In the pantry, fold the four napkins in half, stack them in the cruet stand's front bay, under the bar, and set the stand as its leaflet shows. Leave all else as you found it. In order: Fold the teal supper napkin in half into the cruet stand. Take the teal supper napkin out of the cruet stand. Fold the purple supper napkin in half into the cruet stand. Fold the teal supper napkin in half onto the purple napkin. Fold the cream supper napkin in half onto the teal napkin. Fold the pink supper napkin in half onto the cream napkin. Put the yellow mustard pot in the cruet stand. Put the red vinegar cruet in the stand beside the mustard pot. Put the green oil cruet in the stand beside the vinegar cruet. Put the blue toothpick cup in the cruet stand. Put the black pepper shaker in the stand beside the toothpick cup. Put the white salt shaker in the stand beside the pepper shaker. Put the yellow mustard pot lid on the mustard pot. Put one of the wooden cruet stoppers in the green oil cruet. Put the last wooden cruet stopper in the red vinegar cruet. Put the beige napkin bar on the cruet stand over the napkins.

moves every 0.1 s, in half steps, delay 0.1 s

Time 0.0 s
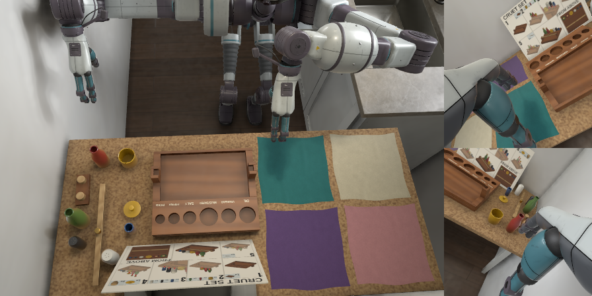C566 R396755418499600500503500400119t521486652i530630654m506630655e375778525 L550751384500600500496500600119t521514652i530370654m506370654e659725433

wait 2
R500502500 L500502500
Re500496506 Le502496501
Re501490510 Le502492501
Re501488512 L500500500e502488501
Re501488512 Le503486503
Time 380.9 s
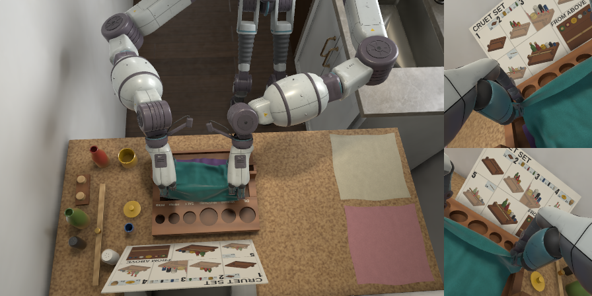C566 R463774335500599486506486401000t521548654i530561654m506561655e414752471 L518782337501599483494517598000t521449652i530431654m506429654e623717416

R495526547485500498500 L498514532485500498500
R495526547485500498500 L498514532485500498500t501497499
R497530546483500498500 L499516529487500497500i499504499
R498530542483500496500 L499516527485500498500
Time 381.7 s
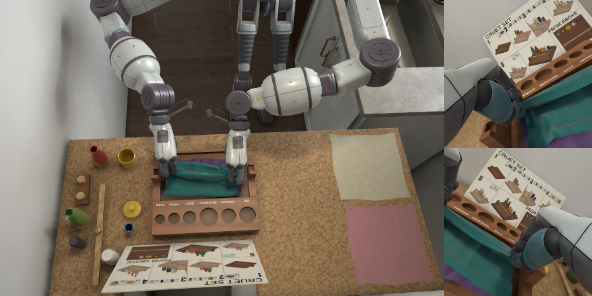C566 R462786352502592461506461408000t521547654i530561654m506561655e401749498 L518788348502592462495538592000t521449652i530432655m506429654e625719416

R496530534487500497500 L496518526487500499500t501496499e494510500
R499524527491500498500 L499516519489500499500t501497499
R498516517494500500500 L499512513494500500500
R501512512496500499500 L502510508496498499500
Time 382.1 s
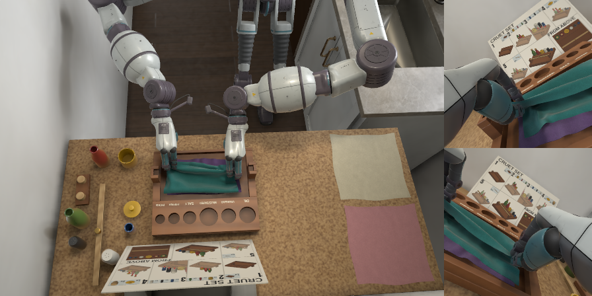C566 R461791359503588453505453412000t521547654i530561654m506561655e399748506 L517791353503588453495547588000t521449652i530432654m506429654e624721416

hold
hold
hold
L500500500
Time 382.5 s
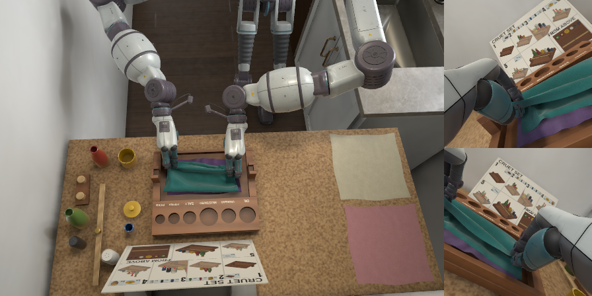C566 R461792360503588452505452413000t521547654i530561654m506561655e399748506 L517792353503588452494548588000t521449652i530432654m506429654e623722416

hold
R498500500
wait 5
R499500504502500501500 L500500508
R499500511 L500502515500502500500
R498498515504502501500 L499502519
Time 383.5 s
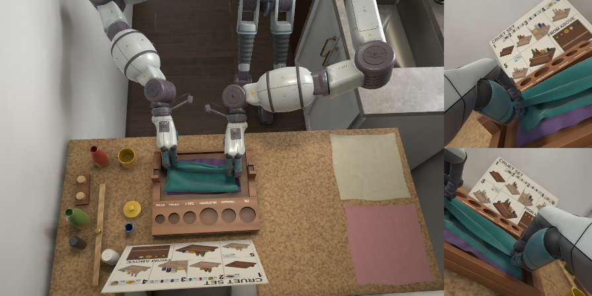C566 R461792361503588453506453412000t521547654i530561654m506561655e398747507 L517792355503588452495548588000t521449652i530432654m506429654e624722416

R500500515 L500502516
R500500508 L501500510
R499500502502500500500
hold
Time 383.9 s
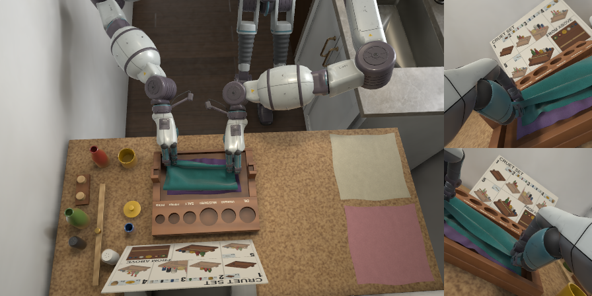C566 R461792363502589454505454411000t521547654i530561654m506561655e398745508 L517792357503588452495548588000t521449652i530432654m506429654e624722416

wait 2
Rt502517495i500495498m500496498 Lt501498499i500503499
Rt501508497i500505501m500503499 Lt501502500i500499499m500497500
Rt501497499i500512501m500512500 Lt500509501i500494500m500495501
Rt501492499i500516501m500514500 Lt500511501i500491500m500494501
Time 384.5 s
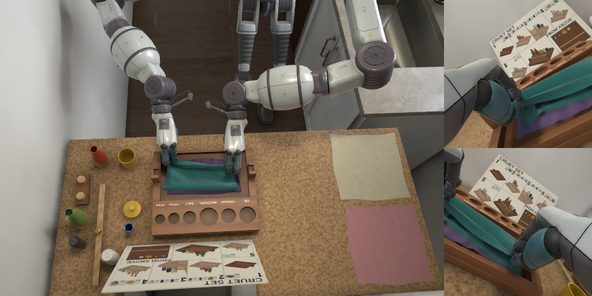C566 R461792363502589455505455411000t520548654i530565656m506565654e398745508 L517792357503588452495548588003t522452652i530430654m506427654e624722416

Rt501490499i500516500m500513500
Rt500493500i500508499m500506500
hold
Ri500499499
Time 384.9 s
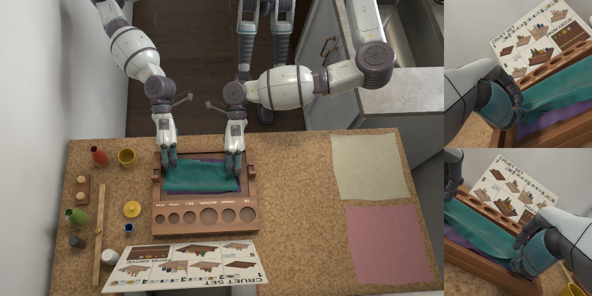C566 R461792363502589455505455411019t521538653i530577654m506577654e398745508 L517792357503588452495548588017t521461653i530423654m506423655e624722416

Ri500499500
hold
L499500502
R500498502 L499500504
R501496504502500501500 L498498509502500501500e500492500
R500492508506498500500 L499496513
R501488510508498500500 L498490517504500501500
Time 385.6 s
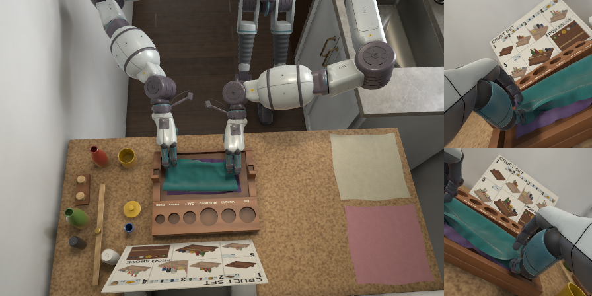C566 R461791363502590456505456410018t521538653i530577655m506577654e397744508 L517792358502588453495547588017t521461653i530423654m506423655e624721416

R499484513508500500500 L500488523508500500500
R500480515509500502500 L500482525510500499500
R500476515511500501500 L500478525510500499500
R501476512510500499500 L499476521511500501500e504482501
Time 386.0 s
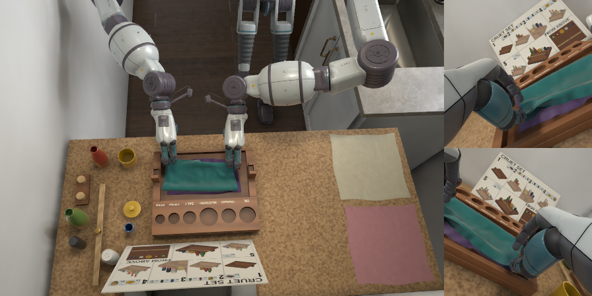C566 R461788366502592461505461408018t521538653i530577655m506577654e397740508 L517789363502591458495542590017t521461653i530423654m506423655e626720416

R501474510508500500500 L499474519511500501500
R501476510508498500500 L498472517510500499500
R501474510508500500500 L500472515510500499500
R500476508506500500500 L501472512511500501500
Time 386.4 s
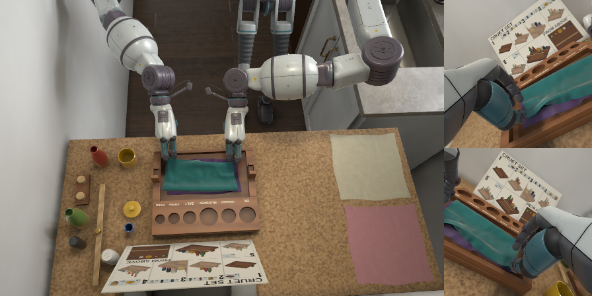C566 R461783369502594467506467406018t521538653i530577655m506577654e396738508 L516784367502593464495536593017t521461653i530423654m506423655e627716416

R501480506504500501500 L502478510508500500500
R503484503504500501500 L501482506506500500500e502482501
R501488504 L499488504e502484501
R500492502 L500490502504500499500e504492501
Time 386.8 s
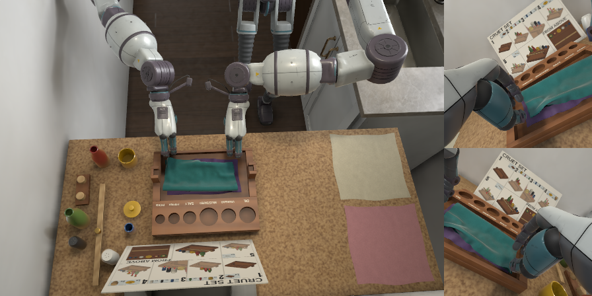C566 R461779370502596470505470405018t521538653i530577655m506577654e396737508 L517779369501595469494531595017t521461653i530423654m506423655e628713416

L500498502502500500500
hold
hold
hold
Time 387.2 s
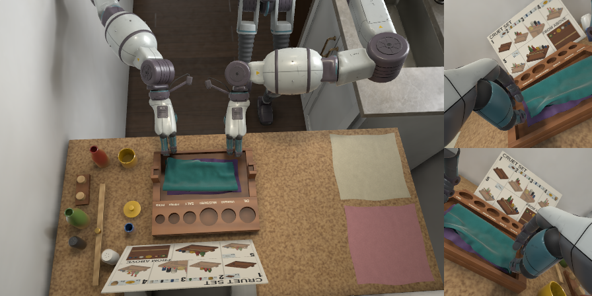C566 R461778370502596471505471405018t521538653i530577655m506577654e396737508 L517779370501596470495530595017t521461653i530423654m506423655e628713416

L507494502t500503500i500498500m500497500
L516490504502500500500t500507500i500494500m500494500
L527482510t500510500i500491500m500491500
L540476512504500501500t500511500i500489500m500490500
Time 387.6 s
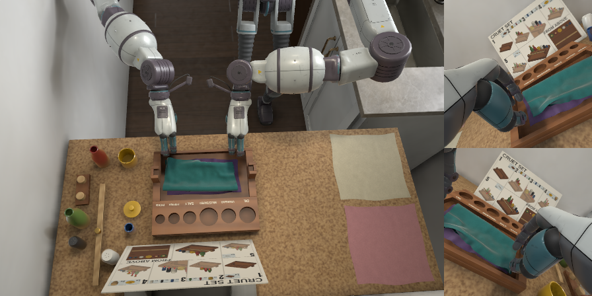C566 R461778370502596471505471405018t521538653i530577655m506577654e396737508 L520777371502596471495529596029t521467653i530417654m506417655e631712417

L557472514506500500500t500511500i500489500m500489500e558478510
L569474513506500500500t500511500i500489500m500489500e567476514
L579482509506500499500t500511500i500489500m500489500e579486517
L583492504508500500500t500512500i500489500m500489500e580492521
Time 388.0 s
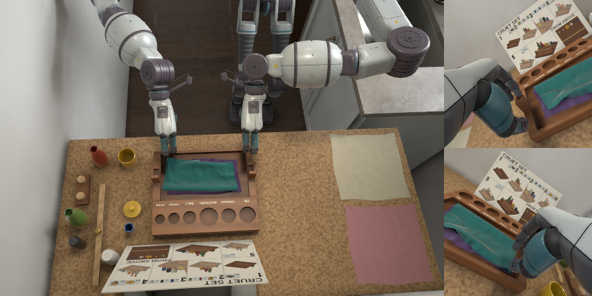C566 R461778370502596470505470405018t521538653i530577655m506577654e396737508 L533771374501597474495526597056t521480653i530403654m506403655e646709420

L584504497510500499500t500512500i500489500m500489500e584498524
L585508495508502500500t500512500i499489500m500489500e585500528
L585510493508502500500t501511500i499489500m500489500e584504530
L582510491508502500500t501511500i500489500m500489500e583504533
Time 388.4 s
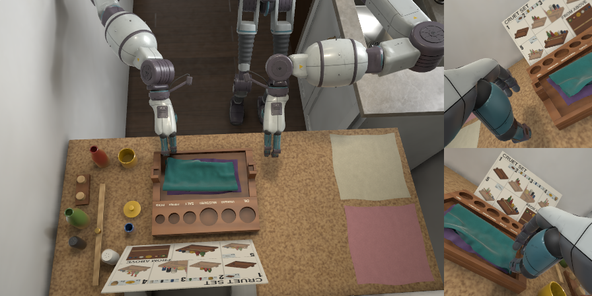C566 R461778370502596471505471405018t521538653i530577655m506577654e396737508 L551773373501598480496520598085t521495653i530389654m506389655e663709425

L582510490508502500500e577508534
L582514491508502500500t500504500e578506538
L584516489506502500500e572508540
L584516489506502500500e570506542
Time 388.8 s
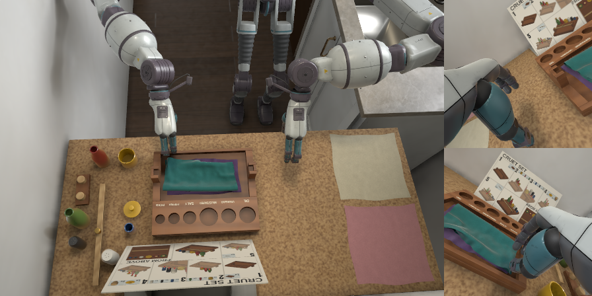C566 R461778370502596470505470405018t521538653i530577655m506577654e396737508 L568775371500599485497515599100t521502653i530382654m506382655e679710433

L582518491508500500500e569510542
L582514491506500500500e563506544
L582518490506500500500e561510544
L582518490508500500500e556510543
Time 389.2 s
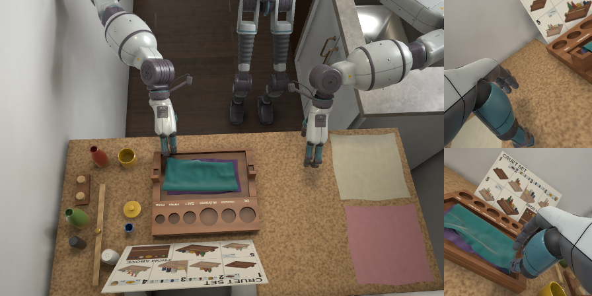C566 R461778370502596470505470405018t521538653i530577655m506577654e396737508 L586779369500599490498510599100t521502653i530382654m506382655e693712442

L580522490508500500500e550506543
L580522488508500500500
L580526490506500500500
L579536492506498500500
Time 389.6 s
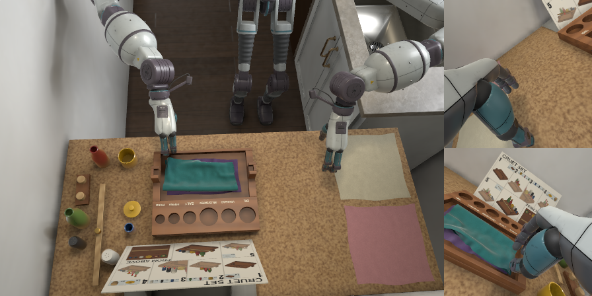C566 R461778370502596471505471405018t521538653i530577655m506577654e396736508 L602784368500600496498504600100t521502653i530382654m506382655e703714451

L572540492504498501500e536516536
L564546492e534516535
L548548494e525520527
L532542496e512518514
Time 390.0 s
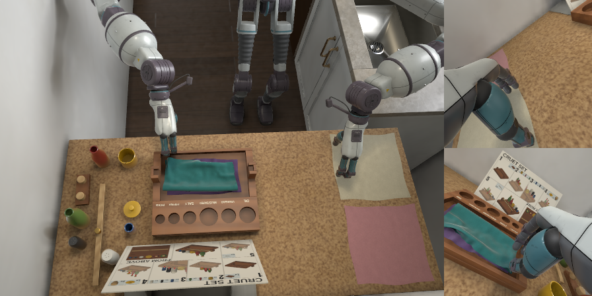C566 R461778370502596470505470405018t521538653i530577655m506577654e396737508 L616793366500600498497502600100t521502653i530382654m506382655e710718458

L518536499
L508524500
L504510499
L502504500
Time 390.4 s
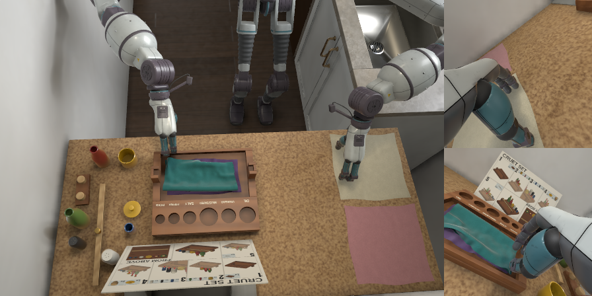C566 R461778370502596471505471405018t521538653i530577655m506577654e396737508 L618799366500600498497502600100t521502653i530382654m506382655e711721459

L500500500
hold
hold
L500506500502500500500
L500512500
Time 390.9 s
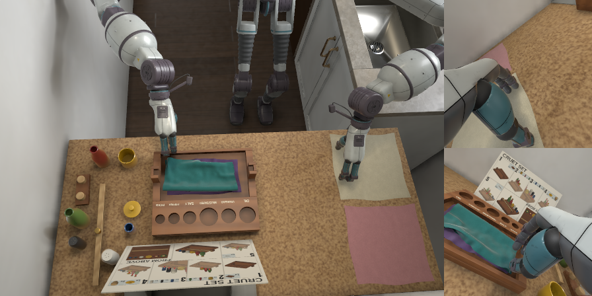C566 R461778370502596471505471405018t521538653i530577655m506577654e396737508 L619799366500600498497502600100t521502653i530382654m506382655e711721459

L500514500
L500512498
L500508500
hold
